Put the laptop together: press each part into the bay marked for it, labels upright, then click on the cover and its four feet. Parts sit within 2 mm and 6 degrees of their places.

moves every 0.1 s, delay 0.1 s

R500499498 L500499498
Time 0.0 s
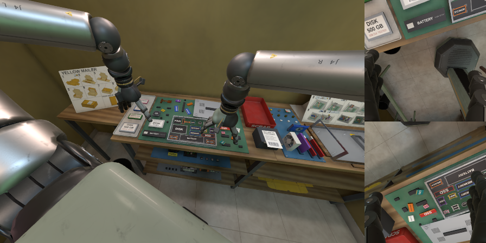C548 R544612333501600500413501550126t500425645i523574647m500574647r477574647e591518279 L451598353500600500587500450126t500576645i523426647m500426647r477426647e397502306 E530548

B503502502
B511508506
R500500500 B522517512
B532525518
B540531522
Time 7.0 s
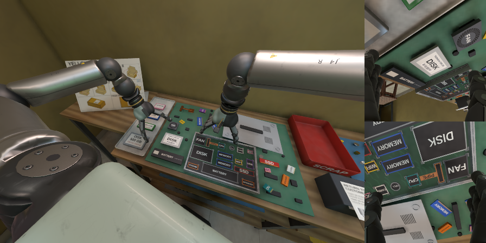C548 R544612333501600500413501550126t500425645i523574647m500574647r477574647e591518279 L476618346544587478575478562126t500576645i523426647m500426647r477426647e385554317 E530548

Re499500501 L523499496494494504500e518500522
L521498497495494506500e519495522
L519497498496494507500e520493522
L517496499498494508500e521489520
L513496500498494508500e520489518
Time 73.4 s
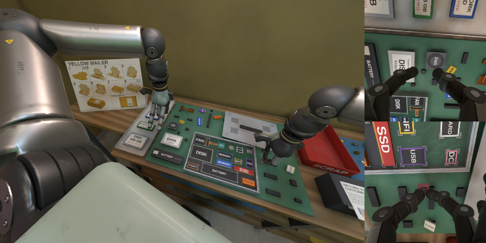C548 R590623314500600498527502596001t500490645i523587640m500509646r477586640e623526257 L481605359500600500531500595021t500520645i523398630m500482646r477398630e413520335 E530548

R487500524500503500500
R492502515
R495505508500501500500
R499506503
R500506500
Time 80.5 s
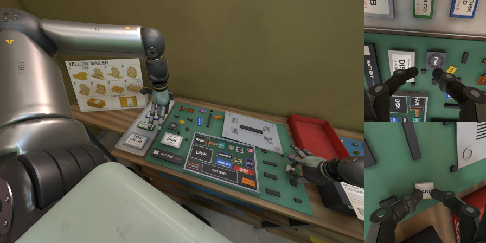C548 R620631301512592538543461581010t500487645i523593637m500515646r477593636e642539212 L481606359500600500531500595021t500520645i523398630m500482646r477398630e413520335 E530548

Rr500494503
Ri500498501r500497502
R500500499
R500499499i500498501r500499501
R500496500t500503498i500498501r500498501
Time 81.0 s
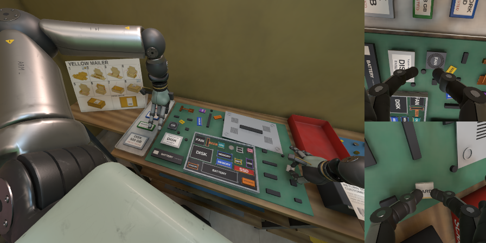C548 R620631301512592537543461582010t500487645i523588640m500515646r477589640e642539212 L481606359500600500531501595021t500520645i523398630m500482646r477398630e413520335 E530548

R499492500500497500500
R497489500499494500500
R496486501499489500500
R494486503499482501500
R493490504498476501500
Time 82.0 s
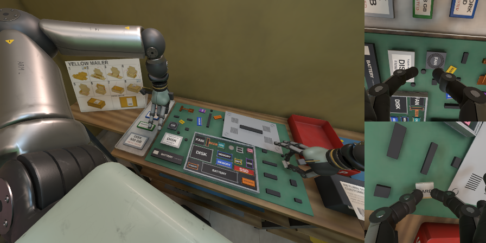C548 R613624305485595529474468591010t500487644i523587640m500515646r477587641e641534215 L481606359500600500531501595021t500520645i523398630m500482646r477398630e413520335 E530548

R489499506498467498500
R490499506498468498500
R489500506498467498500
R489499506498467498500
R488499506499467497500e486486533
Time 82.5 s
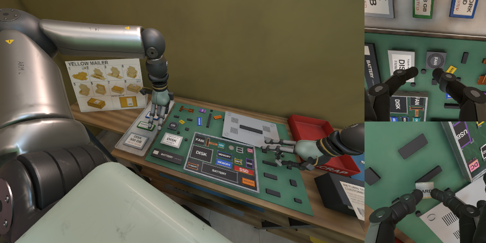C548 R607624309475596512424473559010t500487644i523587640m500515646r477587641e637530229 L481606359500600500531501595021t500520645i523398630m500482646r477398630e413520335 E530548

R488499506499467497500
R489499505499467497500
R489499506500468497500
R488499506501467497500e485497529
R488499505501467497500
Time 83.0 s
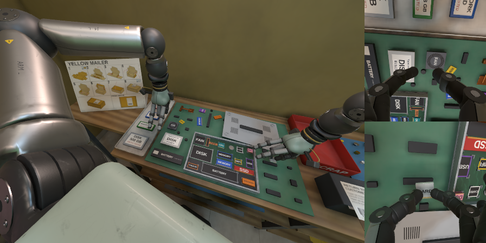C548 R601624312478598496402478503010t500487644i523587640m500515646r477587641e629524245 L481605359500600500531500595021t500520645i523398630m500482646r477398630e413520335 E530548

R488500505501467497500
R489499505501468497500
R489499505501468497500e484498522
R488499505502467498500
R488500505502467498500
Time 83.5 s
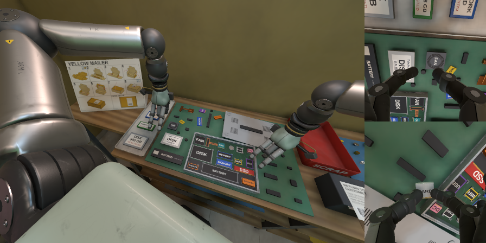C548 R595624315488598487419483444010t500487644i523587640m500515646r477587641e620521257 L481606359500600500531501595021t500520645i523398630m500482646r477398630e413520335 E530548

R489499505503467498500
R488499504503467498500
R488500504503468499500
R489499504503467499500e490500510
R490499504503467500500
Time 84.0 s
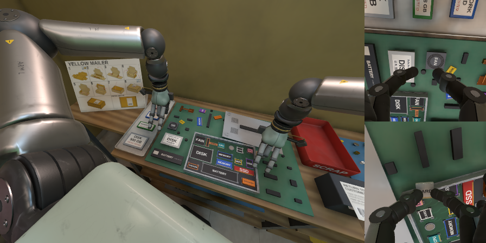C548 R589624318499599488467489406010t500487644i523587640m500515646r477587641e613517263 L481606359500600500531501595021t500520645i523398630m500482646r477398630e413520335 E530548

R489500504503468500500
R489499504503468500500
R488499504503467501500
R490499504503468501500
R490499504503467501500
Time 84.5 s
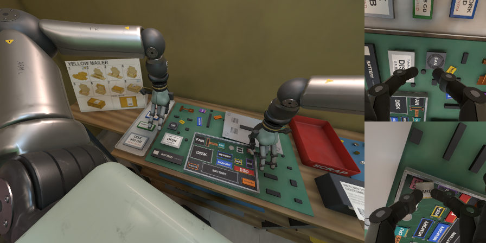C548 R583624321504600495528494404010t500487644i523587640m500515646r477587641e608514265 L481606359500600500531501595021t500520645i523398630m500482646r477398630e413520335 E530548

R490499504502467502500e498502503
R490500504502468502500
R490500504502468502500
R489499504502467502500
R490499504501469503500
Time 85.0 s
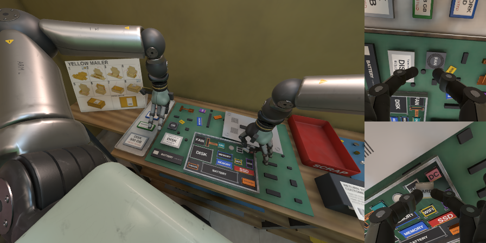C548 R577624324502600500580498439010t500487644i523587640m500515646r477587641e605512266 L481606359500600500531501595021t500520645i523398630m500482646r477398630e413520335 E530548

R492500503501475503500
R495500503501480502500e501506503
R496501501501486501500e503508503
R498503500500492501500e501506503
R499504499500496500500
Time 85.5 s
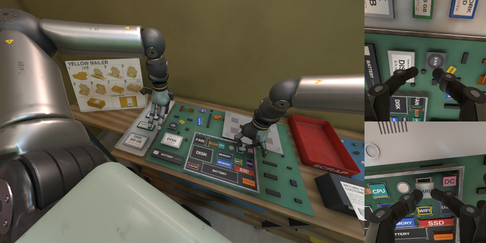C548 R574625326498600500595502469010t500487644i523587640m500515646r477587641e605514267 L481606359500600500531501595021t500520645i523398630m500482646r477398630e413520335 E530548

R500505499
hold
hold
hold
R500503498
R499507497500501500500
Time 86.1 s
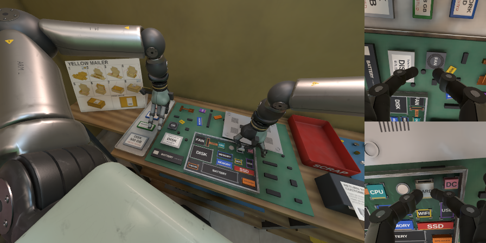C548 R574626326499600501596501471010t500487644i523587640m500515646r477587641e605515268 L481606359500600500531501595021t500520645i523398630m500482646r477398630e413520335 E530548

R499508498
R500506499
R501504499
R501503498
R500504498
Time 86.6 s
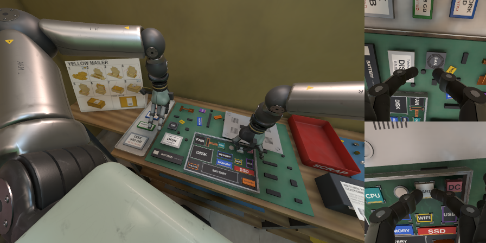C548 R574630326499600500595501470010t500487644i523587640m500515646r477587641e605517269 L481606359500600500531501595021t500520645i523398630m500482646r477398630e413520335 E530548

R500504498
hold
R500504499500500500500
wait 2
R500501498
R500498498
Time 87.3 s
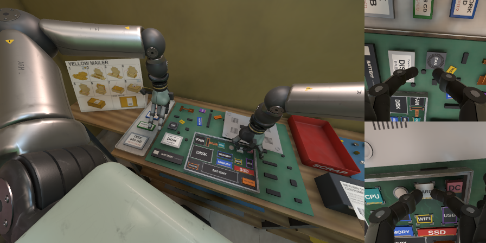C548 R574630326499600501595501470010t500487644i523587640m500515646r477587641e605517269 L481606359500600500531501595021t500520645i523398630m500482646r477398630e414520335 E530548

R500497498
R500497498
R500498498
R500500498
R500502498
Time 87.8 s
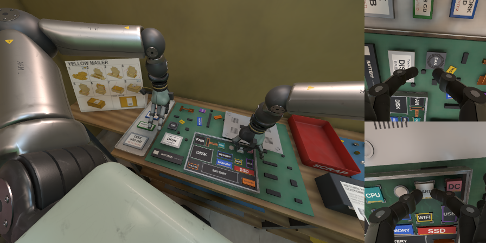C548 R574630326499600501595501470010t500487644i523587640m500515646r477587641e606517269 L481605359500600500531501595021t500520645i523398630m500482646r477398630e413520335 E530548

R501503499
R501504499
R500504498
hold
hold
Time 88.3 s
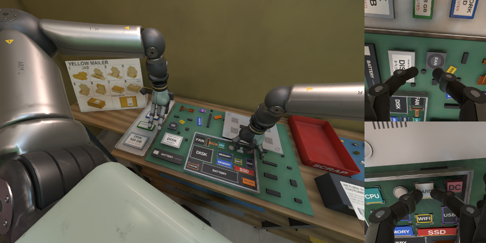C548 R574630326499600501595501470010t500487644i523587640m500515646r477587641e606517269 L481606359500600500531500595021t500520645i523398630m500482646r477398630e414520335 E530548

R500501498
R501498498
R501497498
R500497498
R500499498
hold
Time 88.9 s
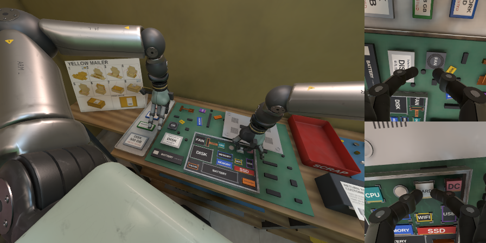C548 R574630326499600501595501470010t500487644i523587640m500515646r477587641e606517268 L481605359500600500531501595021t500520645i523398630m500482646r477398630e413520335 E530548

R500502498
R500503499
R500503499
R500504498
hold
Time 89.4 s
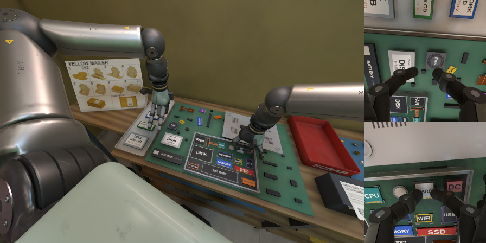C548 R574630326499600501595501470010t500487644i523587640m500515646r477587641e606517269 L481606359500600500531500595021t500520645i523398630m500482646r477398630e414520335 E530548

hold
R501501499t500502499i500501499m500496499r500502499 L502501500500497500500
R500499499t500498500i500507495m500499500r500508495 L505503501500493500500
R500497499t500494501i500513491m500502501r500513491 L509506504500488500500
R501494498t500493501i500514490m500504501r500513491 L512509507501482500500
R504490497501503500500r500509493 L516512509501475500500
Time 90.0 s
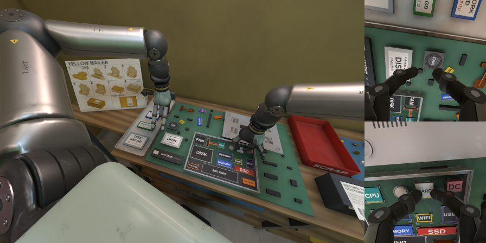C548 R574630326499600500595501470014t500484644i523596634m500516646r477596635e606516268 L484608361500600500518501598021t500520645i523398630m500482646r477398630e417521337 E530548

R507487496501506500500 L520514511501470500500e523501512
R515485495500511500500 L522515512501468500500e526502512
R522483493500517500500 L523516513501467500500e527506513
R531484490500523500500 L523517513501467500500e527509513
R537485488500528500500 L521516512501468500500e526508511
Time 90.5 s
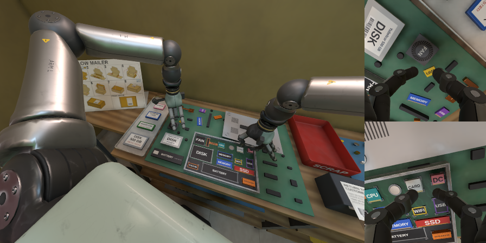C548 R582622323499600501587501450021t500480645i523602629m500519647r477602629e612513260 L495617368499600501461499592021t500520645i523398630m500482646r477398630e431523344 E530548

R541486487499531500500 L518513509501473500500
R542486487499532500500 L514510507501479500500
R541486487500531500500e521508479 L509507505501486500500
R541486487500532500500e520510479 L505504502501491500500
R542487486499532500500 L502504500
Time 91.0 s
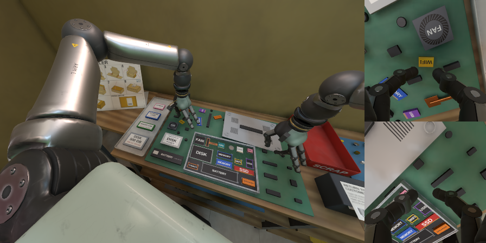C548 R604615317500600501544501410021t500480645i523602629m500519647r477602629e623515247 L502623373498600501427498568021t500520645i523398630m500482646r477398630e439527347 E530548

R541487487499531500500 L500505499
R539486487499531499500
R538487488499530499500e505498488
R532490490500525500500e503497491
R525492492500519500500
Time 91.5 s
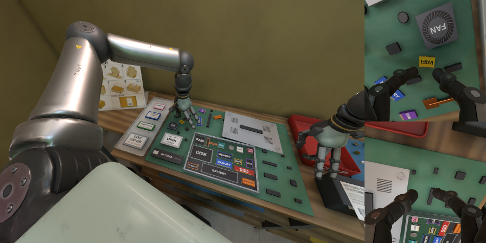C548 R626608311500600500487500401021t500480645i523602629m500519647r477602629e628515238 L503625373498600502426497567021t500520645i523398630m500482646r477398630e439527347 E530548

R517494494500513500500
R510495496500508499500
R504497497500504499500
R501498499
hold
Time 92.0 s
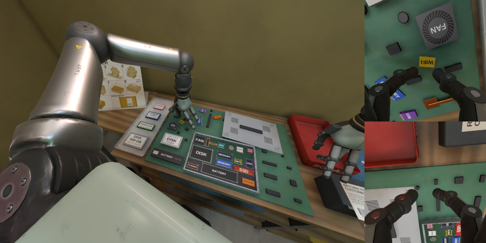C548 R633606308501600500469500405021t500480645i523602629m500519647r477602629e629515236 L503625373498600502426497567021t500520645i523398630m500482646r477398630e439527347 E530548

hold
R499499499
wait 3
R499499499 L499499500
R498499499
hold
hold
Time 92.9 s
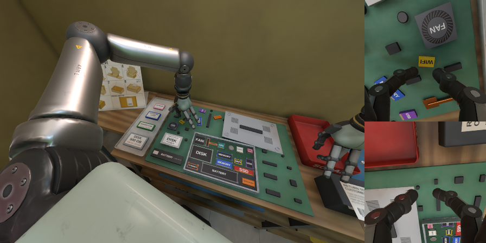C548 R632606309501600500469500405021t500480645i523602629m500519647r477602629e629515236 L502625373498600502426497567021t500520645i523398630m500482646r477398630e439527347 E530548

hold
L499505499
L499511499
L499513500499500500500
L499511500
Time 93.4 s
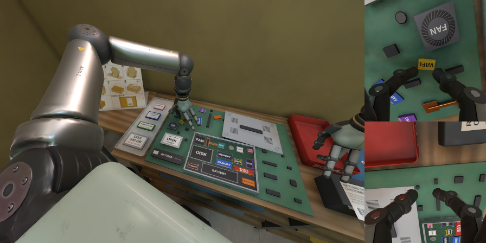C548 R632606309501600500469500405021t500480645i523602629m500519647r477602629e629515236 L502629373498600501426498567021t500520645i523398630m500482646r477398630e439529348 E530548

L499509500
L499507499
L500504499
L500503499
hold
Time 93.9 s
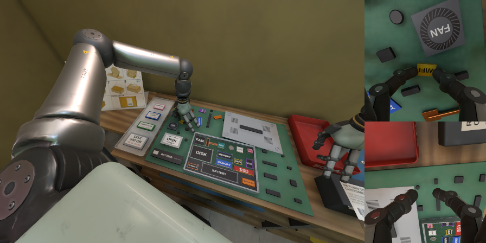C548 R632606309501600500469500405021t500480645i523602629m500519647r477602629e629515236 L502633373498600501426498567021t500520645i523398629m500482646r477398630e440531349 E530548

Li500501501
Li500499499
Lt500499500i500501501
Li500500499m500501500
Lt500496500m500505500
L499500499
Lt500495500i500499499m500499500
Lt500495500
Lt500495500
L499500499t500494500
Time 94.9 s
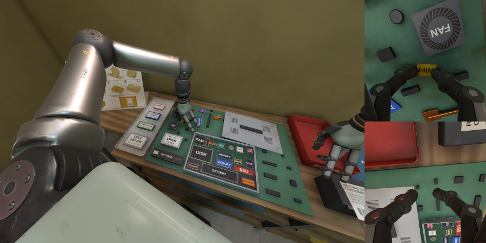C548 R632606309501600500469500405021t500480645i523602629m500519647r477602629e629515236 L502632374498600501426498567018t500517645i523399631m500482647r477398630e440531349 E530548

Lt500494500
Lt500493499
Lt500493499
L500500498t500498499m500502499
Lt500495498i500499499m500507498r500501501
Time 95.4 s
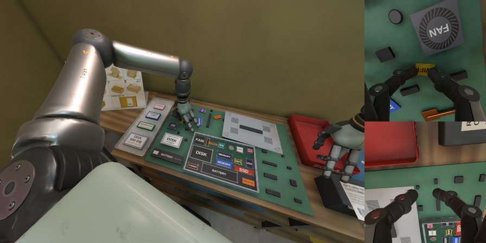C548 R632606309501600500469500405021t500480645i523602629m500519647r477602629e629515236 L502632374498600501426498567014t500512646i523400632m500481647r477398630e440531349 E530548

Li500502502r500504503
Li500504503r500506505
L500500499i500504503r500505504
Lr500506505
Li500504503r500505504
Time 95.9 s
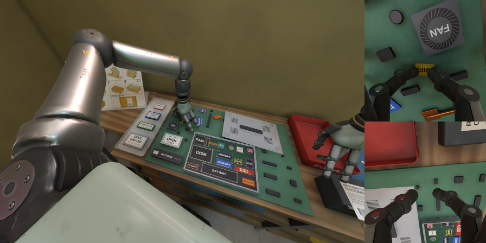C548 R632606309501600500469500405021t500480645i523602629m500519647r477602629e629515236 L502632373498600501426498567012t500512645i523405635m500483646r477404635e440531349 E530548

Li500505503
Lr500501500
Li500503502r500499499
Li500504502r500499499
Lr500503502
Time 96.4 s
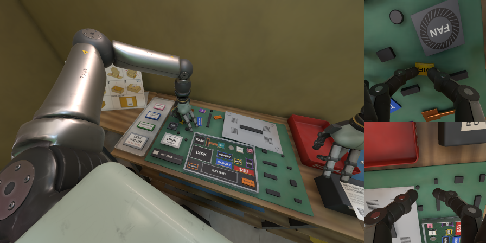C548 R632606309501600500469500405021t500480645i523602629m500519647r477602629e629515236 L502632374498600501426498567012t500512645i523412640m500483646r477407637e440531349 E530548

L500498499
L500496498
L503492496500499500500
L507488492
L514482486500497500500
L520480479500496500500
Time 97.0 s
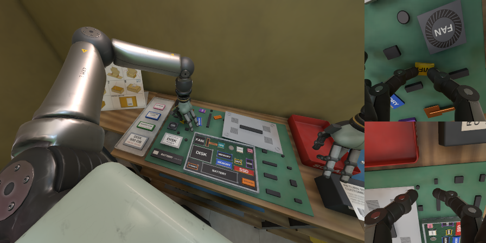C548 R632606309501600500469500405021t500480645i523602629m500519647r477602629e629515236 L504628371498600501425498566012t500512645i523414640m500482646r477411639e441529348 E530548

L529486471500495500500
R500500499 L535494465500494500500e529497502
L538498463500493500500e534497501
L538499462500493499500e538491497
L539499461500492499500e540490495
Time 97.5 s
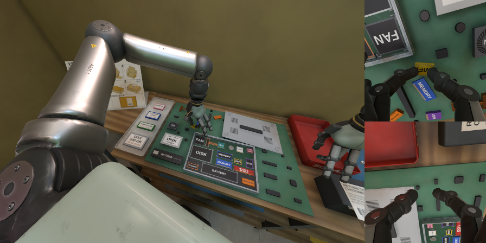C548 R632606309501600500469500405021t500480645i523602629m500519647r477602629e629515236 L522623354498600501418498557012t500512645i523414640m500482646r477411639e457525348 E530548

L539499460500492500500e543495494
L538500462499493500500e542501494
L538499462499493499500e542503492
L537499462500493499500e541504490
L538499461500493500500e544505487
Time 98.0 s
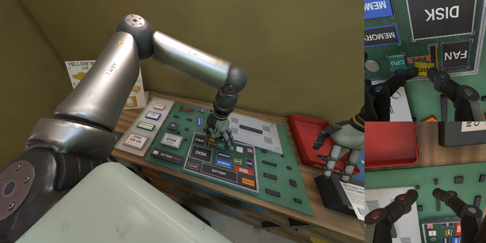C548 R632606309501600500469500405021t500480645i523602629m500519647r477602629e629515236 L543623334498600501411498545012t500512645i523414640m500482646r477411639e479524344 E530548

L538499462500493500500e543503484
L535499464500493499500e540494478
L530500469500494499500e534495479
L523500476500495500500e526501484
L515502484e517505491
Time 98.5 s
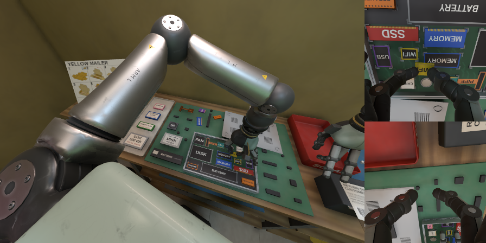C548 R632606309501600500469500405021t500480645i523602629m500519647r477602629e628515236 L563624315498600501406497533012t500512645i523414640m500482646r477411639e500523334 E530548

L507504491499499499500e509505496
L502505496500499499500
L500505499
hold
L499500500
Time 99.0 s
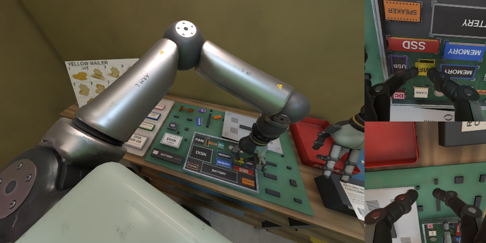C548 R632606309501600500469500405021t500480645i523602629m500519647r477602629e628515236 L566626311498600501405498531012t500512645i523414640m500482646r477411639e503525332 E530548

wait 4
L498499500
hold
hold
hold
L497501501500499500500
L495503502500499501500
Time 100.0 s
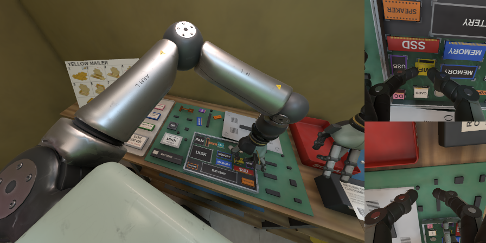C548 R632606309501600500469500405021t500480645i523602629m500519647r477602629e628515236 L566626312498600501405498531012t500512645i523414640m500482646r477411639e502525333 E530548

L496504501
L498504500
L499505499
L499505499
L498505500
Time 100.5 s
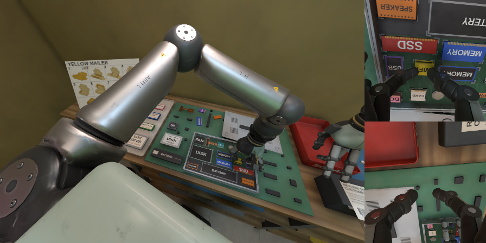C548 R632606309501600500469500405021t500480645i523602629m500519647r477602629e628515236 L565629312497600501405497530012t500512645i523414640m500482646r477411639e503527333 E530548

L498505500
L498506500
L498508500
L498510500
L498512500
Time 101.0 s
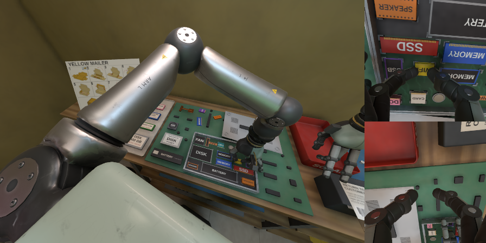C548 R632606309501600500469500405021t500480645i523602629m500519647r477602629e629515237 L566630312498600501405498530012t500512645i523414640m500482646r477411639e503528334 E530548

hold
hold
L498505500500500500500r500501500
L498499500t500499499i500496498m500504499r500497498
L498497500t500504500i500490494m500501500r500491493
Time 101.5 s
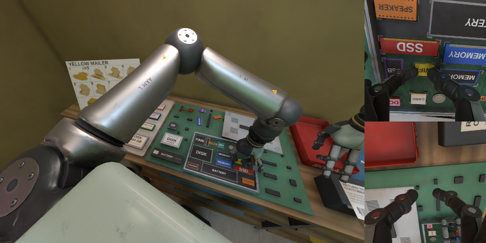C548 R632606309501600500469500405021t500480645i523602629m500519647r477602629e629515237 L566630312498600501405498530012t500512645i523413640m500482646r477411640e503528334 E530548

L498495500t500508500i500488492m500499501r500487490
L496489503t500508501i500488491
L494486507500499499500r500494495
L490488515500498500500t500503500
L484492523500497500500
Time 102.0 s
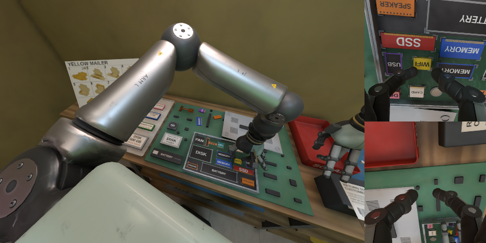C548 R632605309501600500469500405021t500480645i523602629m500519647r477602629e628515236 L564626315498600501404498529021t500519645i523398630m500481647r477398630e499525335 E530548

L479494533500496500500e476494512
L475496540500495500500e473495513
L474497543500495500500e472498513
L473499543500495500500
L473500544500495500500
